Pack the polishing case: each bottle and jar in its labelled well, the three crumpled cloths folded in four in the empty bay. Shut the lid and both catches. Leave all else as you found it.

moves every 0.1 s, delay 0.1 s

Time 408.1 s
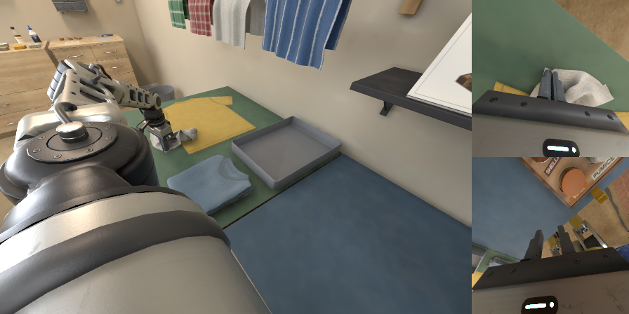C542 R572577240483599501497500400030e604539174 L422624401501600501422500563002e424534337 E555542

hold
hold
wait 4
L500503500
hold
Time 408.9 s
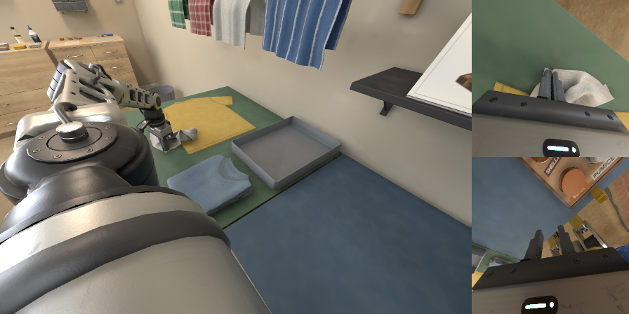C542 R572577240483599501497500400030e604539173 L422624401501600501422500563002e424533337 E555542

L500502499
hold
hold
hold
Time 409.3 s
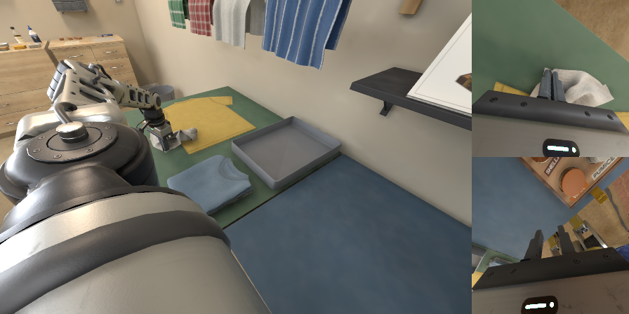C542 R572577240483599501497500400030e604539173 L422624401501600501422500563002e424533337 E555542

L500503500
hold
hold
L500502499
hold
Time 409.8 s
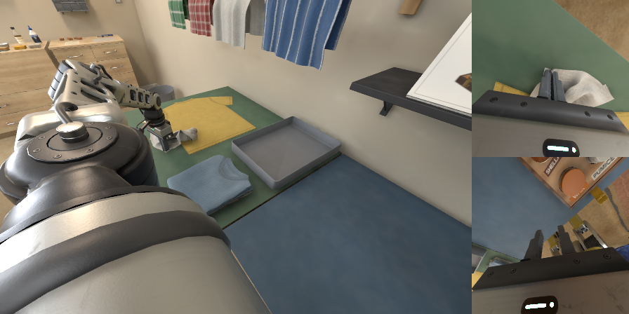C542 R572577240483599501497500400030e604539174 L422624401501600501422500563002e424534337 E555542

hold
L500503500
hold
hold
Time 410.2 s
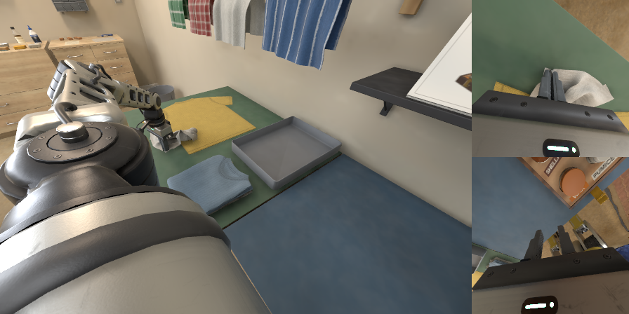C542 R572577240483599501497500400030e604539174 L422624401501600501422500563002e424534337 E555542

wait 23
L501500500500501499500
L501495501
L502488502501501499495e494495496
L503481502501502499500e491495494
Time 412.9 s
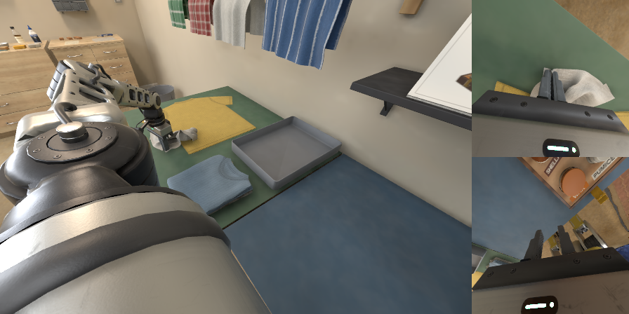C542 R572577240483599500497500400030e604539173 L423623401502600501423501563002e424533337 E555542

L504476504501503499500e490495493
L504474505501503499500
L504471505501503499500
L506469506502504498500
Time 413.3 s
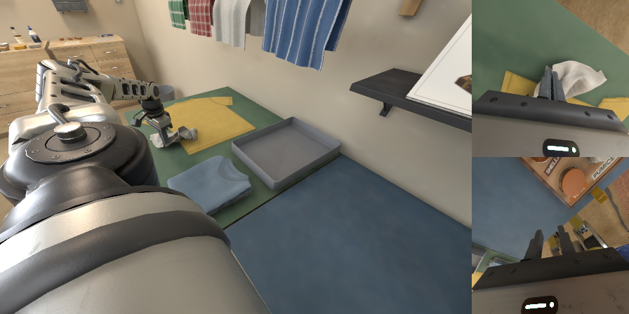C542 R572578240483599500497500400030e604539173 L424614402503600503425500566002e420532334 E555542

L507467507501505499500
L508466507501505499500
L508466508501505499500
L508465508501505499500
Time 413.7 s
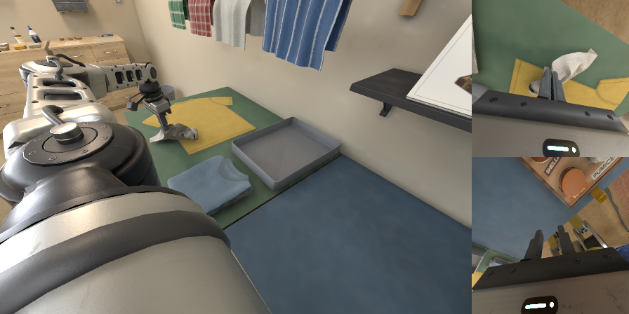C542 R572578240483599500497500400030e604539173 L427599405505600505430500571002e418531332 E555542

L508465508501505499500
L508465508501505499500
L508465507501506498500
L508464506501506498500
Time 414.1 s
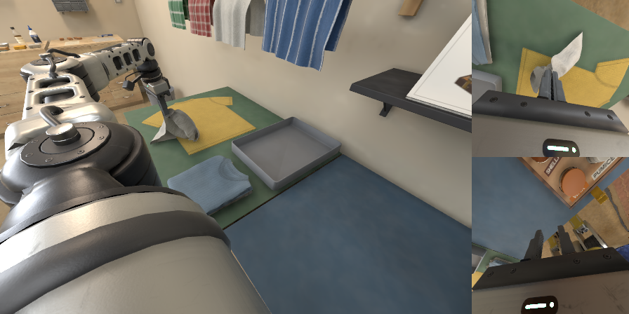C542 R572578240483599501497500400030e604539173 L430583409507600506435500576002e420530334 E555542

L508462503501506499500
L508461500501506499500
L507460499501506498500
L506460498501507497500
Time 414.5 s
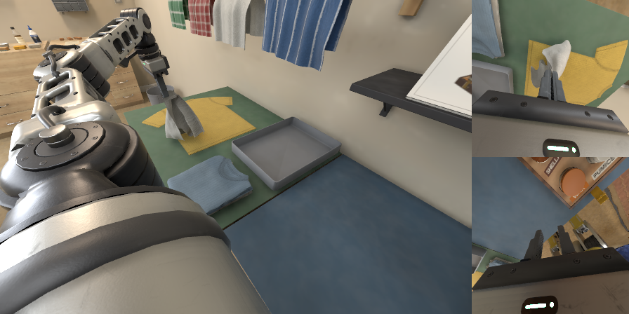C542 R572578240483599501497500400030e604539173 L434566410510599507443500582002e423529337 E555542

L507460497502507498500
L507462497502506498500
L506473498500505498500
L504486500500503499500e509493504
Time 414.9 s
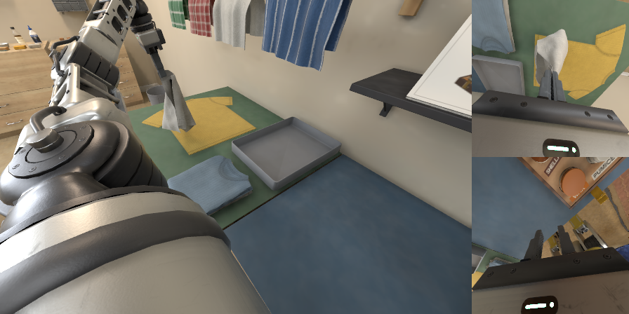C542 R572578240483599501497500400030e604539173 L436549409515599508451500587002e429527340 E555542

L501492500e503495501
L500492500501501500500e502495500
L501492500500502500500
L501492499e502492500
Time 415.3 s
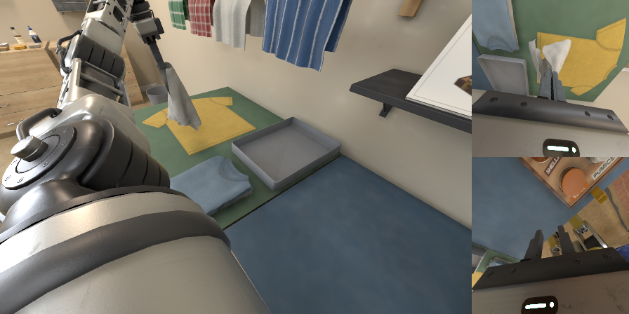C542 R572578240483599501497500400030e604539173 L437544409516598508453500589002e431525342 E555542

L500491499501501500500e499492498
L501491499501501499500e497489497
L502492499500502499500e498488496
L501490499
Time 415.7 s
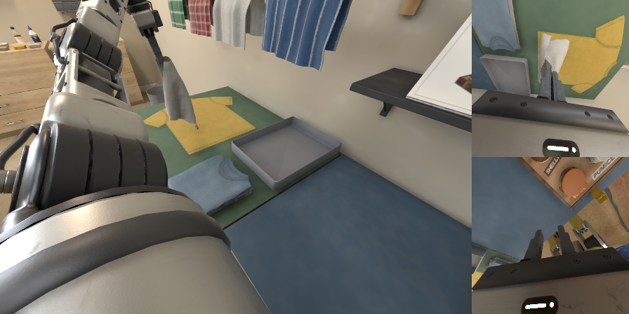C542 R572578240483599501497500400030e604539173 L438540409517598508455500589002e431520341 E555542

L502481499501503499500
L503475498501504499500
L503477498501504499500e509478498
L502485499e506483498
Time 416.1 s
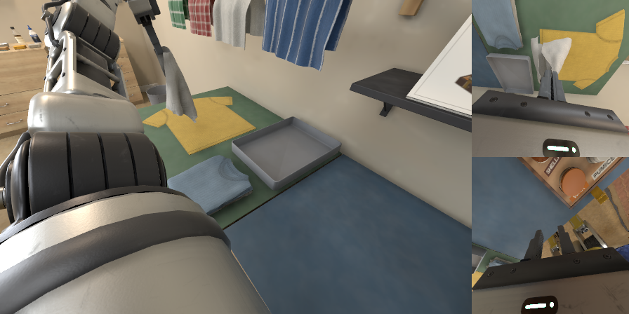C542 R572578240483599501497500400030e604539173 L439532408519598508459500591002e434513341 E555542

L501493500e503492499
hold
hold
hold
